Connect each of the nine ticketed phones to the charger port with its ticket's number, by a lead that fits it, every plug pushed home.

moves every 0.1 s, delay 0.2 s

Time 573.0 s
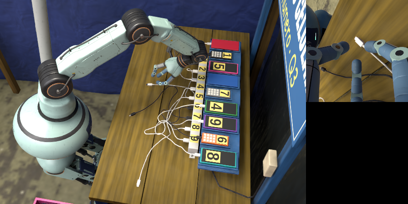C552 R501794521429571505570571494029t500477646i520511647m480511646e481696494

R489511499500497500500t500503499i495498498m504498498
R489514499500497500500t500502500i498499500m502499500
R490514499500497500500t500502499i496498499m503499499
R491512500t500505498i494497497m506497497
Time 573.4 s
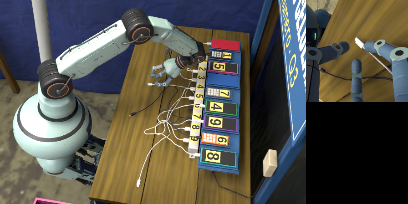C552 R498798520429570503570571496026t500479646i518510646m481510645e481697495

R492510500t500501500i499500500m501500500
R494508500t500503499i496498499m503498499
R496505500t500503499i496498499m504498499
Rt500498502i503502502m497502502
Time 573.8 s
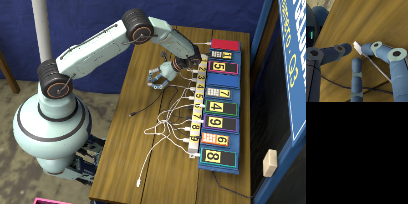C552 R494803520429570502570571497019t500482645i515509645m485509645e481698496

R500501500
Rt500496502i506504503
Ri505503502
Rt500506500i498500502m502500502
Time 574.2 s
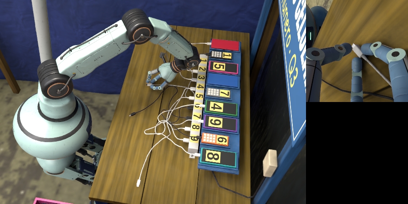C552 R494804520429570502570571497021t500480647i515508646m484509645e481698496

R500502500t500506500i497499501m502499501
R500503500t500506500m503499501
R499504500t500506500i495498500m504499500
Ri495499500m504499500
Rt500502499i497501499m503501499
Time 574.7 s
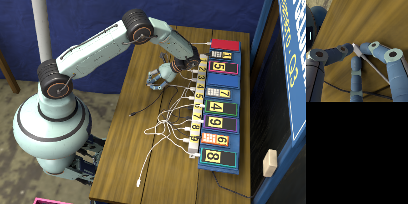C552 R494804520429571502571571497011t500487647i513505646m486505646e482698496

Rt500503497i493499496m506499497
R499502500t500504497i492499496m508499496
Ri492499496
hold
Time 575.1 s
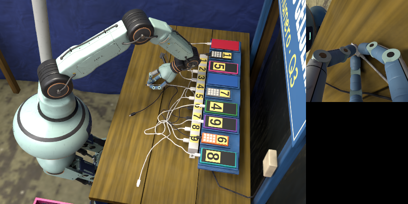C552 R494804520429571502571571497006t500491645i511503646m487504645e482698496

hold
hold
hold
hold
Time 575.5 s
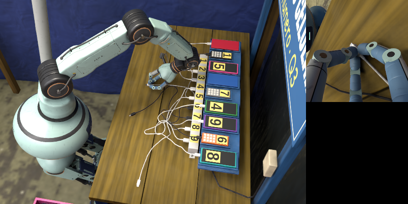C552 R494804520429571502570571497005t500493644i511503645m487503645e482698496

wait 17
R501494501t500501499i491499496m509499496
R501488501500498500500t500502499i490498496m510498496
R502485501500493500500
R503483502500487500500i490498495
R505482503500482500500t500501499
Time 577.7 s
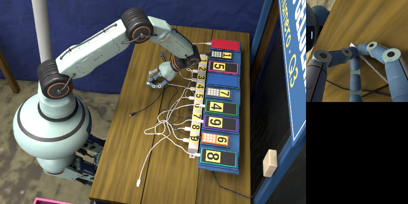C552 R494799520429571497571571503004t500494643i511503646m488503645e480696497

R506480503500478500500m510498495
R507479503500475500500
R509480503500474500500
R510483503500473501500
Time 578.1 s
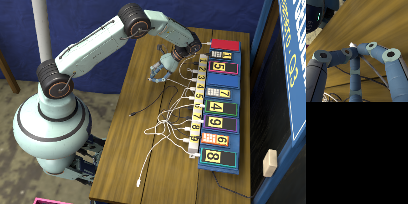C552 R497791521433571477567570523004t500494643i511503645m488503645e477695503

R511485503500473501500
R511487503500474500500
R512488502500474500500
R513490502500473500500
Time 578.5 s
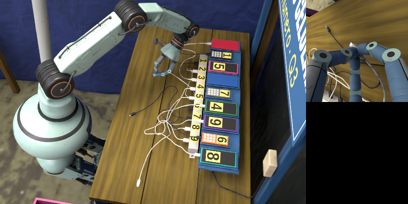C552 R503784521450571450550571550004t500494643i511503645m488503645e474695509

R514492502500473500500
R514493501500473500500
R514494500500473500500
R514495500500474500500
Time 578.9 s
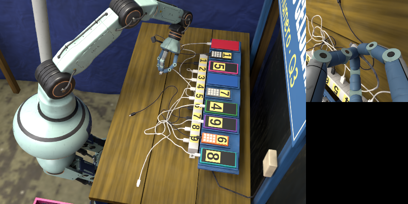C552 R509781521470571436529571565004t500494643i511503645m488503645e469693514

R515497500500474500500
R515498500500474500500
R515499499500473500500
R515500498501473499500
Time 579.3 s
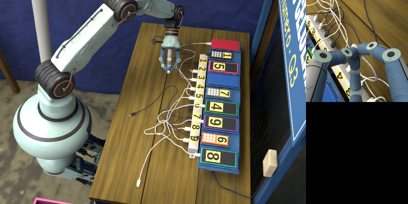C552 R517779521501571429497571571004t500494643i511503645m488503645e465688516

R515501497501474500500
R515501497500474500500
R516502497500473500500
R517502496500473500500
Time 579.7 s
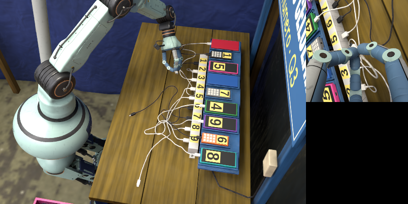C552 R524779520525571434473571566004t500494643i511503645m488503645e460681513

R517503495500474500500
R517504495501473499500
R518505495501474499500
R518505495500474500500
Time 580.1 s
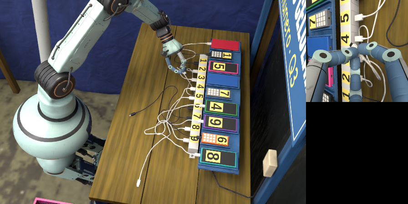C552 R533781518552571452447571547004t500494643i511503645m488503645e458674508

R520506494500474500500
R520506494501475500500
R519507494501478500500
R517506495500483500500
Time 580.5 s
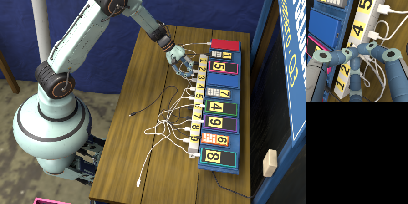C552 R541783517565571472434571526004t500494643i511503645m488503645e459671501

R516506496500489500500
R516505496500494500500
R516505496
R510504498
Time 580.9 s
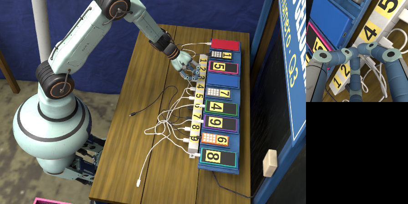C552 R548786515569571484430570514004t500494643i511503645m488503645e462672497

hold
hold
hold
hold
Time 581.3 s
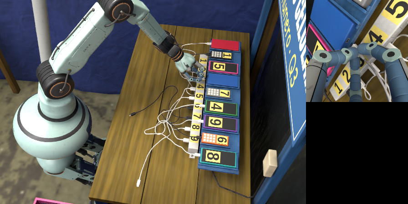C552 R551787514569571485430570514004t500494643i511503645m488503645e463673496

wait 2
R502499499500500499500
R503499499501500497500
R503499499501499497500
R503500499500499498500
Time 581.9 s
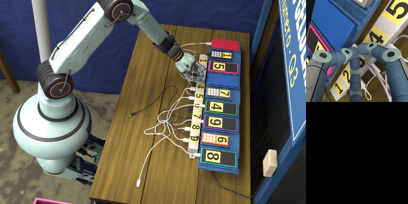C552 R552787514571569485432572514004t500494643i511503645m488503645e464673496

R503500499
R503500499
R504500499
R504500499
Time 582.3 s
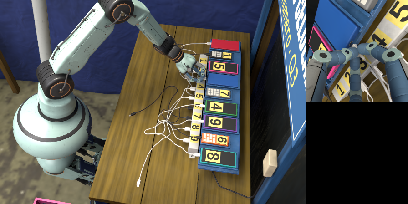C552 R553786513572568486433573513004t500494643i511503645m488503645e464674496

hold
R501500500
hold
hold
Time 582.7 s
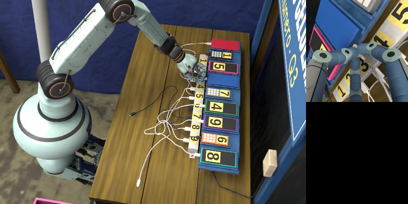C552 R554786513572568486433573513004t500494643i511503645m488503645e464674496

R502500500t500502499i488497494m512497494
R503501499t500507496i482493489m518494490
R504501499m518494489
R505500499t500504498i485495492m515495492
R505500499t500505497i482494489m518494489
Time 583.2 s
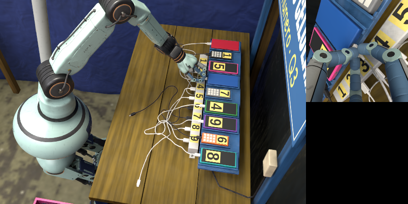C552 R554787513572568486433573513002t500496642i511502644m488503645e465674496

R506500499
Rm518494490
Rm517493490
hold
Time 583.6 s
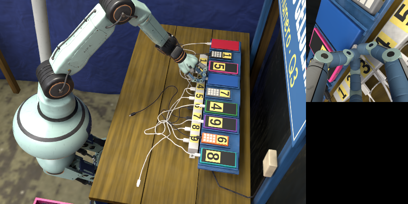C552 R555787513571569486433573513001t500498641i511502644m489503644e465675496

hold
R502500499t500502499i490496495m509496496
R500500500t500500501i499500500m501500500
R500500500t500498500i502501500m498501500
Rt500500499i500500499m500500499
R500499500t500498499i501501499m499501499
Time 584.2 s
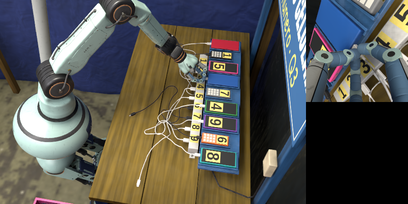C552 R555786513572568486433573513004t500497641i513503645m487504645e465674496

R500498500t500499500i499500500m501500500
R498496500t500496501i503502500m497502500
R496493501t500491502i505504501m495504501
R491488501500502500500t500487503i505505501m495505501
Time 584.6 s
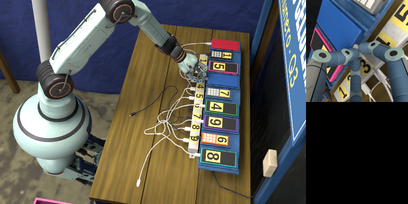C552 R554785513572568486433573513008t500494641i514504645m485505645e464674496

R487484501500505500500t500488504i504505502m496505502
R482482501500510499500t500491503i502504501
R478481499500516499500t500494502m499502501
R472485496499521500500i501502500
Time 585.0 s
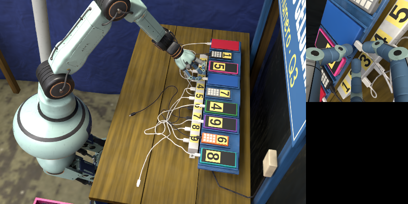C552 R548778513570568478436574521025t500480646i519510646m481510646e459669496

R468489492499525500500t500498501
R467495488499527500500m499501500
R469500487499528500500
R471502487499528500500
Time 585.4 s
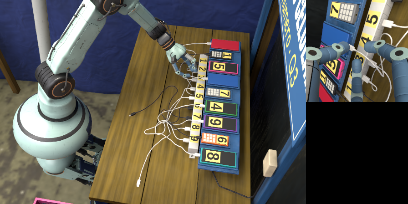C552 R534774509558567454448574543029t500477647i520511646m481511646e454667500

R472503487499528500500
R473503487499528500500
R474503487499528500500
R475502487499528500500
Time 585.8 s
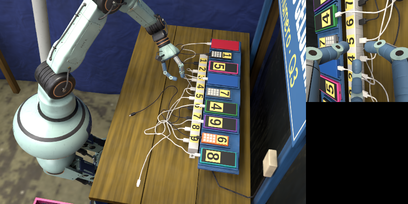C552 R521775503535567434469574559029t500477647i520511646m480511646e456670504

R475502487499529500500
R475503487499529500500
R476503487499527500500
R476502486499528501500
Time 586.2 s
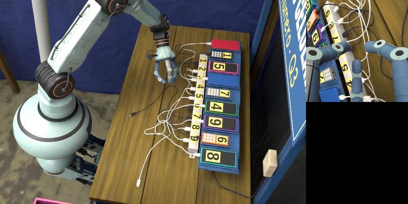C552 R510776498509566426493575566029t500477647i520511646m480511646e459673505

R475502486500528501500
R474503485500528500500
R474503485499527500500
R473504485499527501500
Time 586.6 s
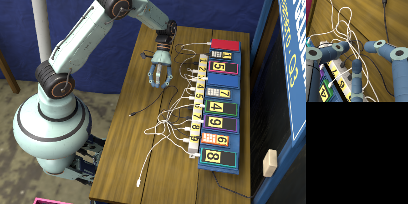C552 R497777491474566430524575562029t500477647i520511646m480511646e462674501

R473507484499527501500
R475514483499527501500
R477522484500527501500
R484526487500523500500
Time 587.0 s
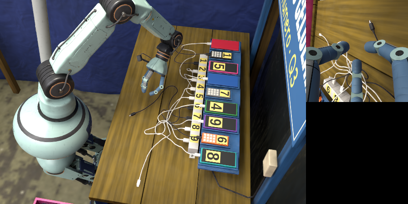C552 R484782485447565445545576546029t500477647i520511646m480511646e466675495

R490528490500519500500
R495524493500512500500
R497519495500507500500
R498510498
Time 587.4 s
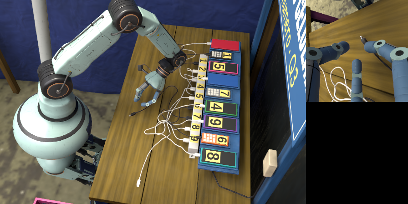C552 R480792481435564459555577534029t500477647i520511646m480511646e473681490

hold
R500501500
hold
hold
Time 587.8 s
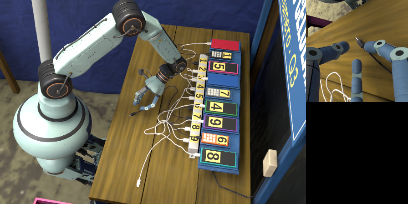C552 R479795481434564461555576533029t500477647i520511646m480511646e475683489

hold
R496503497502500497500t500502499i498499499m502499499
R493507494504499494500t500506498i494497498m507496498
R492508493504499493500t500502500i499500500m502499500
R492508493504499493500t500503499i496498499m505498498
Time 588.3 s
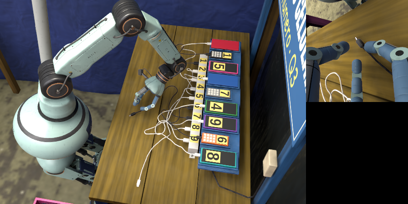C552 R478797480438568462559573535025t500479646i518510645m482510646e473681488

R493508494504499493500t500499500i500500501m500500501
R494508495504500494500t500499501i501501501m498501501
R495508496503500496500
R495507497
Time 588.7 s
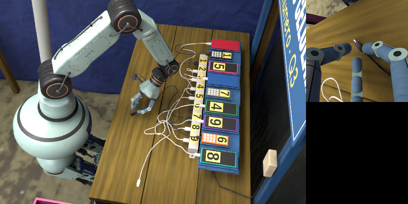C552 R475800477444575465564566540021t500481645i516509645m485509645e470676486

R497505498
R498504499
hold
hold
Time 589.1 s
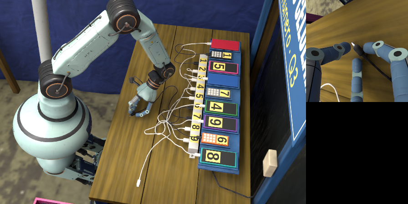C552 R474803476446577467566563541024t500480647i517510646m482510646e471677486

Ri501500501
hold
Rt500505500i497498501m504498501
Ri496498500m504498500
Rt500505500i495498500m504498500
R500501500t500505500i495497500m505497500
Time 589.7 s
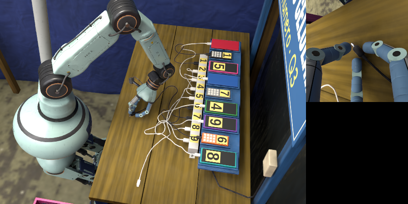C552 R474803476446577467566563541019t500483647i516509647m484509647e471677486

Rt500505500i495497500m505498500
Rt500505500i495497500m505498500
Rt500502499i496498498m504498498
Rt500504497i492496495m507496495
